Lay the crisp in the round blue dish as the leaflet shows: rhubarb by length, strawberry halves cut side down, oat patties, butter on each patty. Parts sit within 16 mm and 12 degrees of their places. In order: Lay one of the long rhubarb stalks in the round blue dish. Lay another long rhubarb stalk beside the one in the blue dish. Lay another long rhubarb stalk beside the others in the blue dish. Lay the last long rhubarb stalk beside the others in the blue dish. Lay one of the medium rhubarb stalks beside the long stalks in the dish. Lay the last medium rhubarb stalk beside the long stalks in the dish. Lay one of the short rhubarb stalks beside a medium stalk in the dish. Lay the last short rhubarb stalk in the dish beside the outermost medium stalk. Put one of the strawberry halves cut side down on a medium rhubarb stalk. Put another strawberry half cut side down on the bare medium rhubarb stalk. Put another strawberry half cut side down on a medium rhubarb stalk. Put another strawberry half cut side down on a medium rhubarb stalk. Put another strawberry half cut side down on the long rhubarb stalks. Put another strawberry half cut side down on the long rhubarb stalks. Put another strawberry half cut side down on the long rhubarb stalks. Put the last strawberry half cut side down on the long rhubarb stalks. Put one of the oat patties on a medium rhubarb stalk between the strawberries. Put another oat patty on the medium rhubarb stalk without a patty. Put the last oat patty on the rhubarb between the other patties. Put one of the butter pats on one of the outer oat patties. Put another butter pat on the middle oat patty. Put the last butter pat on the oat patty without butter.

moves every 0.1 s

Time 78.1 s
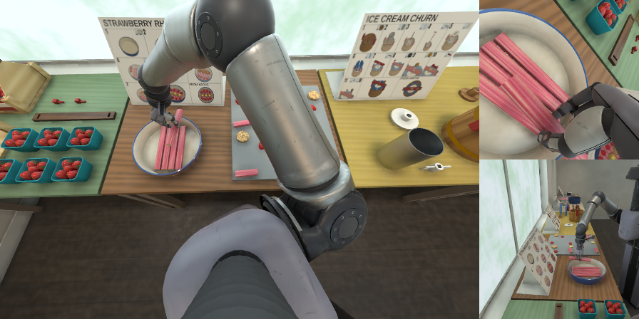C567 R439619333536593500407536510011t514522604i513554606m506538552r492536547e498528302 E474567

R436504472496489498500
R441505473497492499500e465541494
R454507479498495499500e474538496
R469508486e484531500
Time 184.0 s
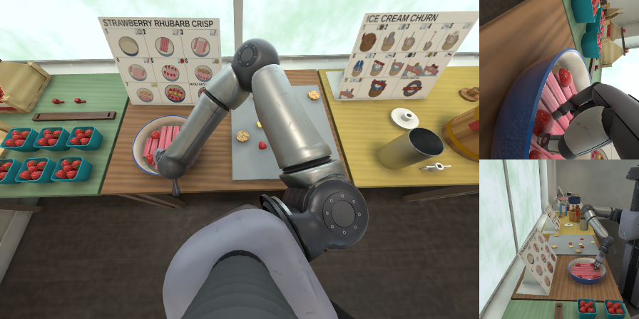C567 R439634308511589543403500526015t513520604i512556606m506538553r492535547e509552320 E474567

R500482499t500494500i500508500m500499503r500499502
R505479503498498499500t500496500m500500505r500499504e515487502
R513479510495494498500t500497500m499500505r500500506e531485506
R524482518491489497500m499500505r500499505e550485509
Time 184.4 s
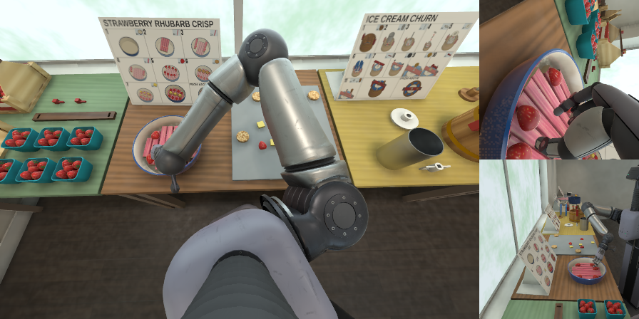C567 R441628309511590542403501523023t512515604i512564606m506538557r492534551e513548320 E474567

R534486524489485496500m500499504r500499504
R542490527487483496500m500499504
R548493527487482496500
R550495526487482497500r500500501
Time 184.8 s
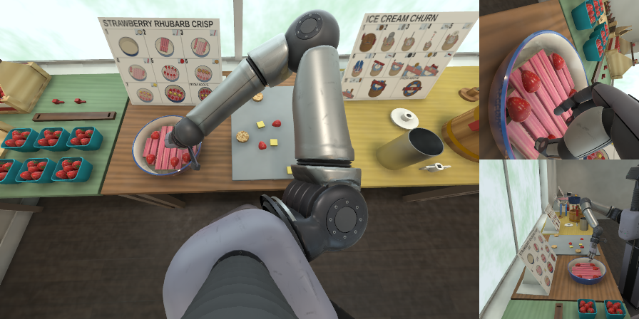C567 R453625317510594532400508505023t512514604i512564606m505536562r492533555e534543322 E474567

R551496523487482499500e558484487
R551496522488483500500e557493486
R553496520489484500500e563511487
R556497518490484500500e571530486
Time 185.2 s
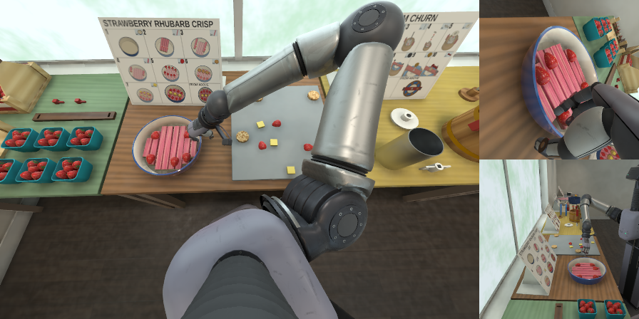C567 R471624324506598520402509485023t512514604i512564606m505536562r492533555e554540318 E474567

R561499513490484500500
R565500508489483501500
R567501503490484501500
R567501499491485501500
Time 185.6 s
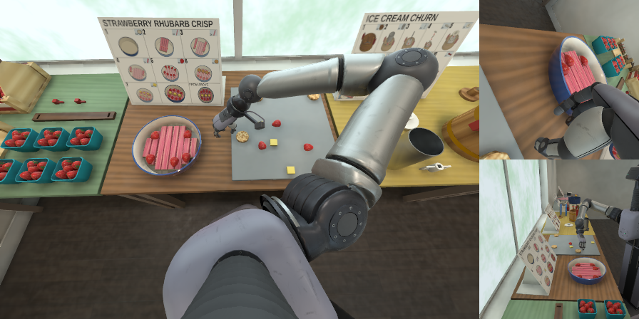C567 R491624328502600509406505467023t512514604i512564606m505536562r492533555e576553310 E474567

R567503495493487501500
R566505492494489500500
R562510489495491500500
R555513488496493499500
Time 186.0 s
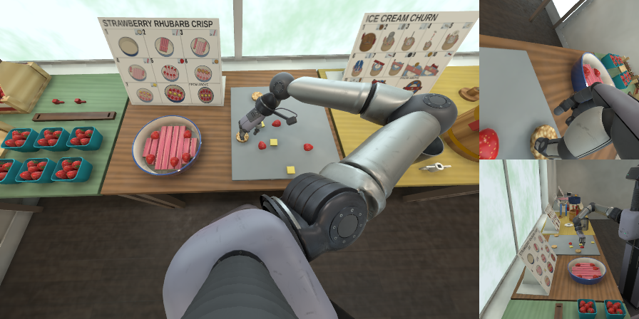C567 R512625326499600503410500456023t512514604i512564606m505536562r492533555e591565297 E474567

R541515489
R527515492
R514511496
R506506498
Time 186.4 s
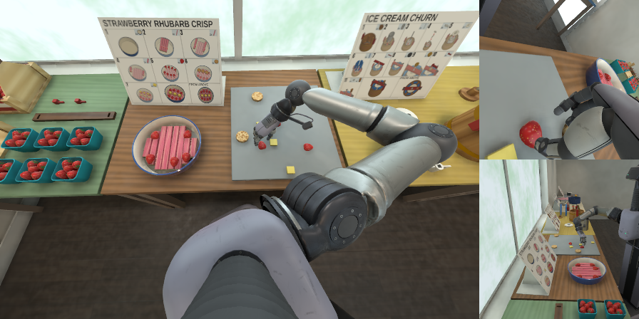C567 R523630323499600500412500453023t512514604i512564606m505536562r492533555e596573288 E474567

hold
hold
hold
R499506499t500498500i500502499
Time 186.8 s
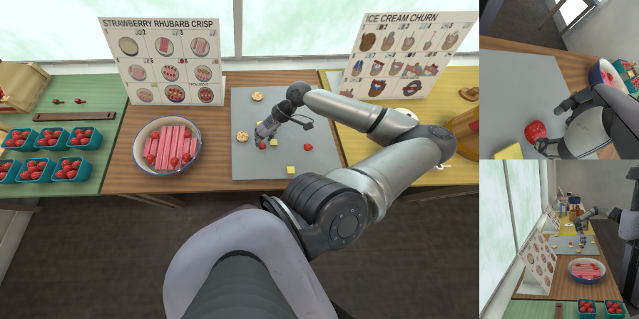C567 R524631323500600500412500452023t512514604i512565606m505536562r492533555e596574288 E474567

R498512499
R498516499500499500500i500502500
R498516500
R499515500
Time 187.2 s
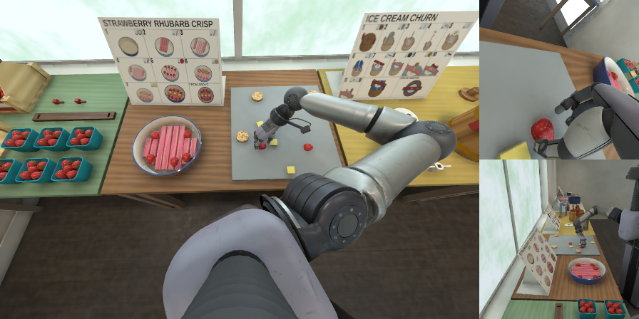C567 R523636323500600500412500452026t512513604i512567605m505536562r492533555e595573289 E474567

R499513500
hold
R499504499
hold
hold
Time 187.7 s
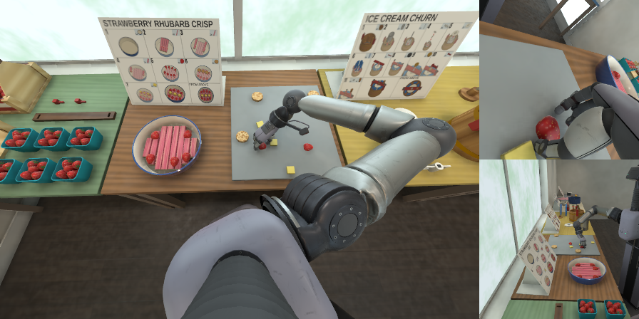C567 R523638323500600500413500452026t512513604i512566605m505536562r492533555e595572291 E474567

R501502500t500505500i500496500
R501502501i500495500
R502502501
R501501501t501505500i501494500
R501498501
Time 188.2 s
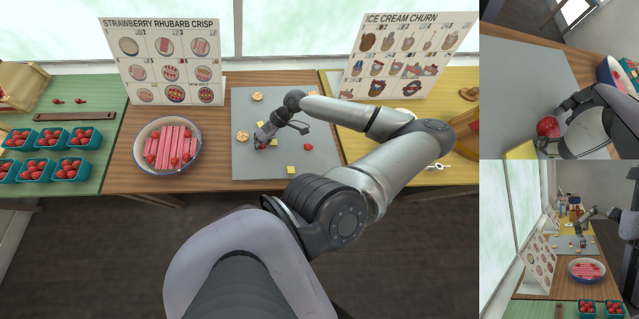C567 R524638323500600500413500452020t512517604i512564606m505536562r492533555e595572291 E474567

R500494500t500504500i500494500
R500487500t500504500i500494500
R497480500t500504500i500494500
R487473501500501500500t500504500i500494500
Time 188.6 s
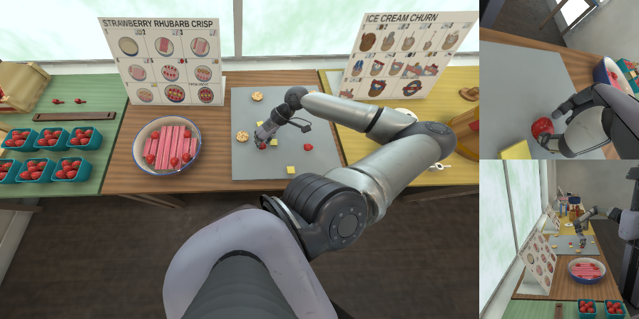C567 R523634323500600500412500452012t513522605i513556606m505536562r492533555e595573289 E474567

R474470504500503500500t500504500i500494500
R458474506500504499500t500504500i501494500
R445480509500505500500t500504500i501494500
R437486510500505500500t500505500i501494500
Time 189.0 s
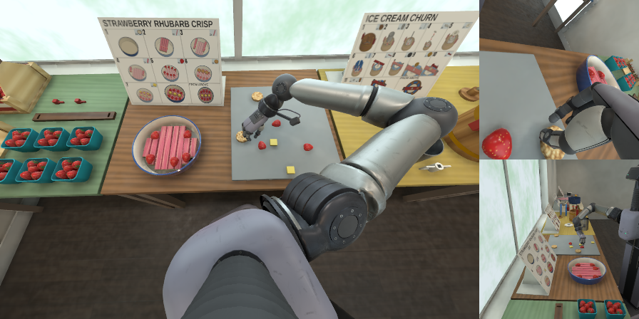C567 R510626326501600500410501455004t513526605i514549606m505536562r492533555e590565297 E474567

R433491510500505500500t500505500i501494500e452464546
R431495510500505500500t500505500i501494499
R430498509500505501500t500505500i500495499
R429499510500506501500t500505500
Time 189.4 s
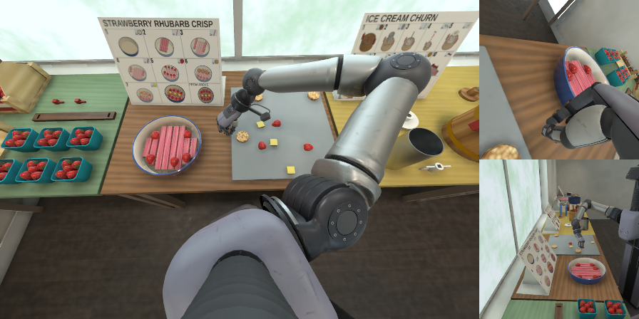C567 R488624329501600500408501460000t513532605i514543605m505536562r492533555e574554312 E474567

R430499510500506501500t500505500
R430500510500506501500t500504499i501495499
R430500510501505501500t501509497i502491497m500500498r500501498
R430500510501505501500t500505498i501495498m500500497r500500498
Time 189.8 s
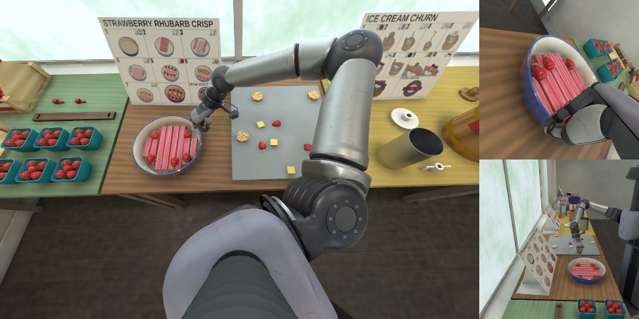C567 R466624333501600500406501466000t513534605i515542605m505536561r492534554e553550321 E474567

R431500510501505501500t500505498i500495498r500500497
R434500509500505501500t500504499i500496499m500500498r500500498
R440499509500505501500t500503499i500501500m500500499r500501500
R452499507501504501500t500505499i500501500m500500501r500500501
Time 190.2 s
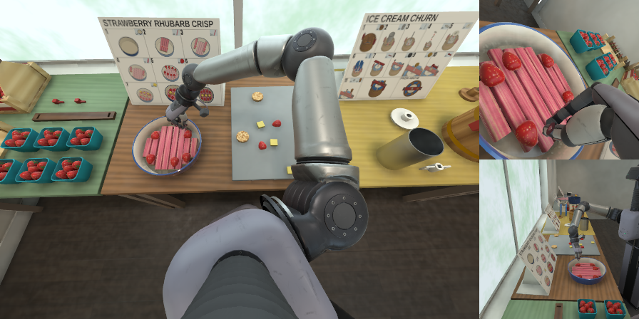C567 R446624336501600499404501471000t512533605i514543605m505536559r492534553e533550324 E474567

R466500505501503501500t501507498i501496499m500500501
R480499502501502501500m500500499r500500499
hold
Rm500500498r500501498
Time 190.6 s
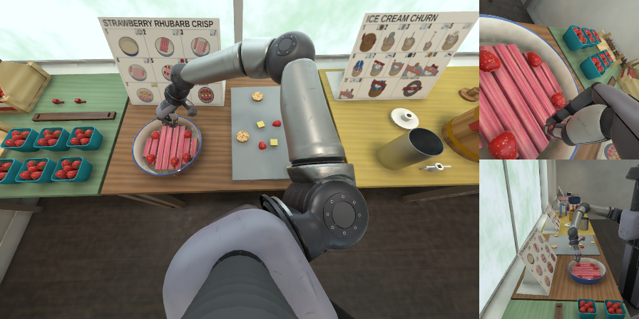C567 R439624337500600500404500473000t512535605i515543606m505537559r492534552e525552324 E474567

hold
Rr500500499
hold
R504499498t500502499i500499499
R513499497500499500500t500491500i499510501m500500502r500499502
R528499495500498500500t500479500i498522501m500500504r500499504
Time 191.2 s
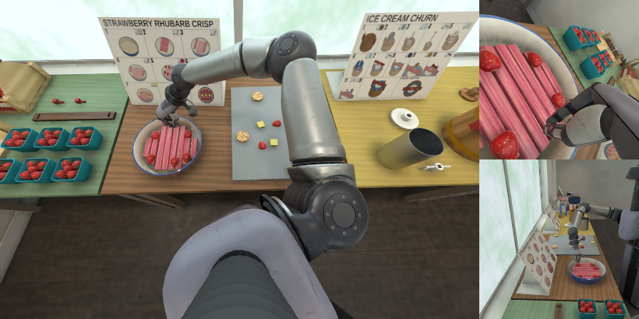C567 R440624337500600500404500473000t512533604i514545606m505536558r492534551e527551324 E474567

R545499492500496500500t500476500i498524500m500500504r500500504e544497501
R559499489500495500500i499517499m500500502
R566499488500495500500m500500501r500500501
R569499487500495500500
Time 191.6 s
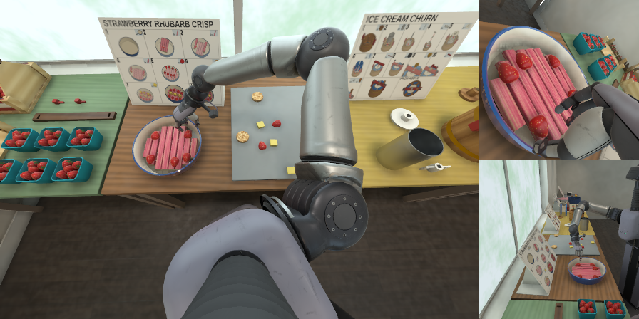C567 R457624335500600501405500469030t512510605i513569606m505536562r492534555e543550323 E474567

R570499487500495499500
R570499486499494499500
R571499486499494499500t501500500
R571500487499494499500t501501500i500499500
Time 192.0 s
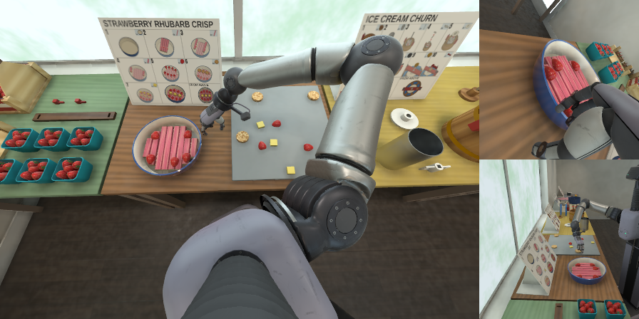C567 R480624331500600501407500463031t512509604i513569605m505536562r492534555e564551317 E474567

R571500487500495499500e564524463
R570502487500495499500t500501500
R570504487500494499500
R568507487499494499500
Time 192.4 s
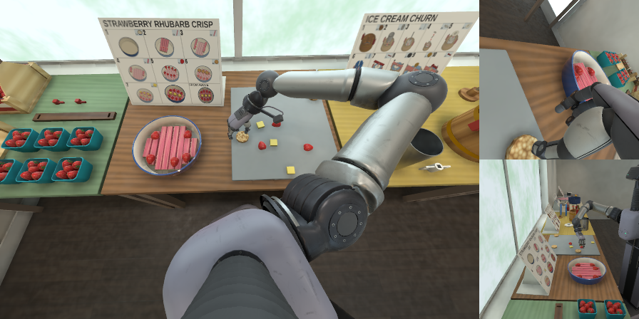C567 R503624327500600501409500458030t513510604i513569605m505536562r492534555e584559304 E474567

R563511488499494499500
R552515490
R537517493500497499500
R522514496500498499500
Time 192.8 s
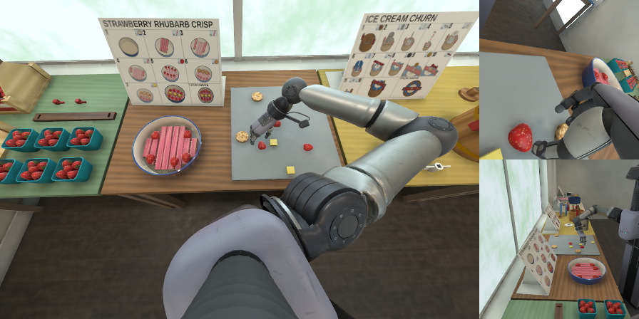C567 R519628324500600500411500454030t513510604i513569606m505536562r492534555e595572290 E474567

R510509498
hold
hold
hold
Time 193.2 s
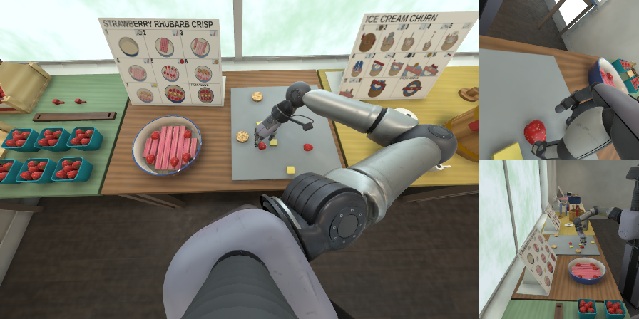C567 R523631323500600500412500453030t513510604i513569606m505536562r492534555e596574288 E474567

hold
R499506499500499500500t500503500i500497500
R498512499t500507499i500493499m500500499r500500499
R498516499t500502500i500498500m500500501r499500500
R498516500t500499500i500501500m500500501r500500501
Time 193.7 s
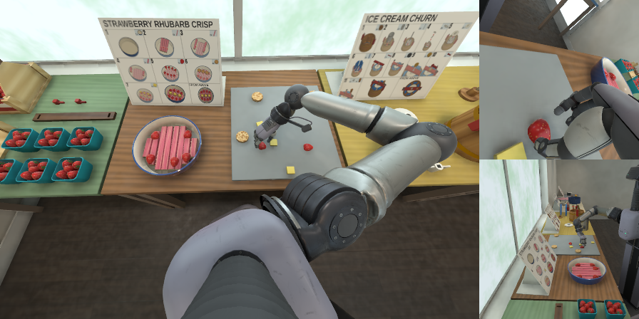C567 R523634323500600500412500452023t513514604i513564605m505536562r492534555e595573289 E474567

R499515499r500500501
R499512499
R499508499
hold
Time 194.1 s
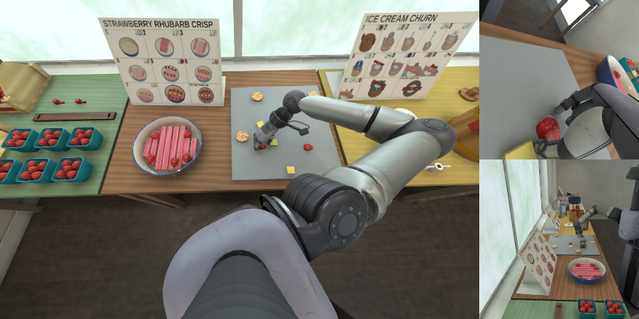C567 R523638323500600500412500452027t513512604i513566605m505536563r492534556e595572290 E474567

hold
R500502500500500499500
Ri500501500
hold
Rt500506500i500495500
Rt500505500
Rt500505500
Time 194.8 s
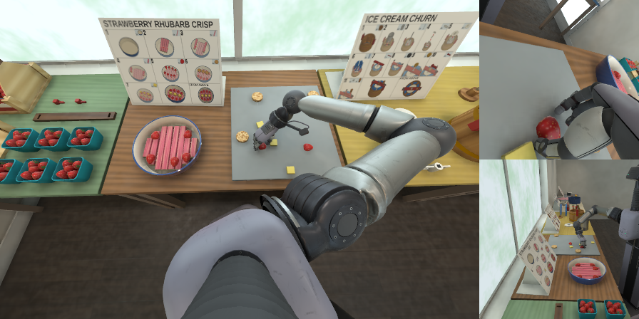C567 R523638323500600500412500452023t513515604i512565605m505536563r492534556e595572291 E474567

Rt500504500
Rt500504500i500495500
Rt500504500
Rt500504500
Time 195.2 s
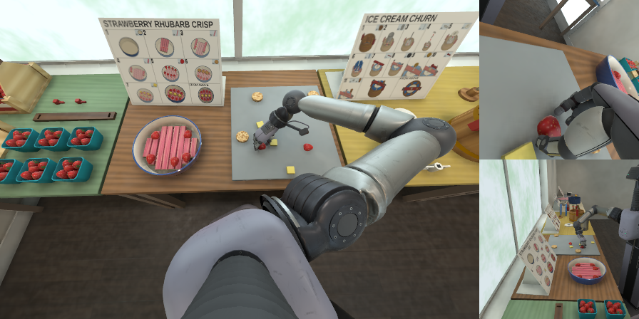C567 R523638323500600500412500452020t513518604i512564605m505536563r492534556e595572291 E474567

Rt500504500i501495500
Rt500504500i501494500
Rt500504500
Rt500504500
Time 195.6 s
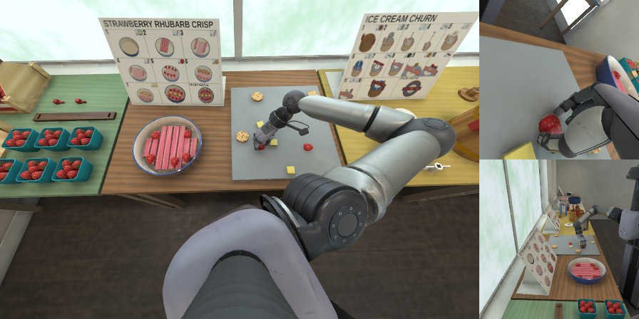C567 R523638323500600500412500452015t513522605i512563606m505536563r492534556e595572291 E474567

Rt500504500i500493500
Rt500500499i500498500
Rt500504499i501493499m500500499r500500499
Rt501507498i502491498m500500498r500500498
Rm500500497r500500497
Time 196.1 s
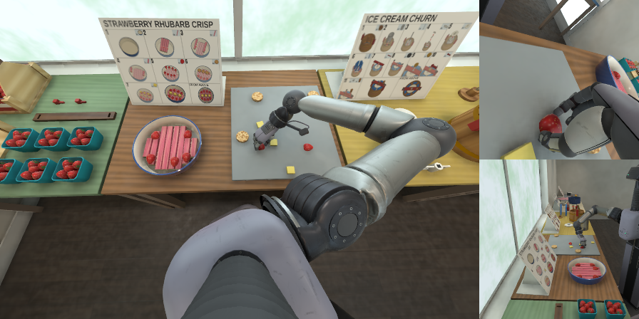C567 R523638323500600500412500452013t513524604i513562605m505536561r492534554e595572291 E474567

R500500501m500500497
R500497501t500505499m500500497r500500498
R500490500r500500498
R499483500i500493499m500500498
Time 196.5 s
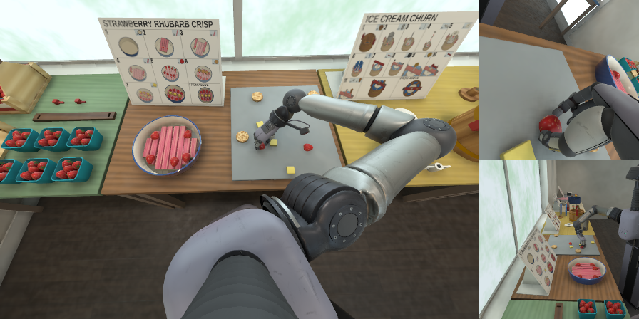C567 R523637323500600500412500452012t513524604i513560605m505536558r492534552e595572290 E474567

R493476500i500495499m500500498r500501498
R481472502500502500500t501504499i500496499
R466472505500503500500
R451477508499504500500
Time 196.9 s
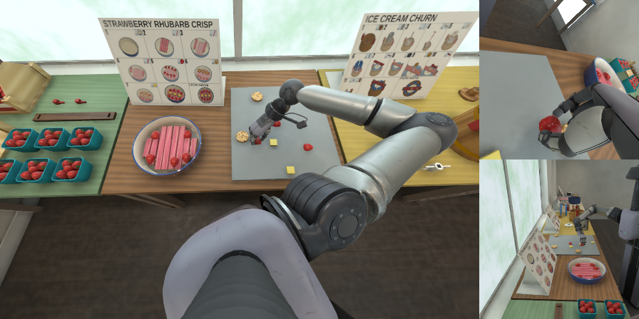C567 R517628324501600500411501454012t513523604i513560605m505536556r492535550e594570293 E474567

R440483509500505500500
R434489510500505500500t500505499
R432493510500506500500t500506498i501495499m500501499r500500499
R431496511500505501500t500507498
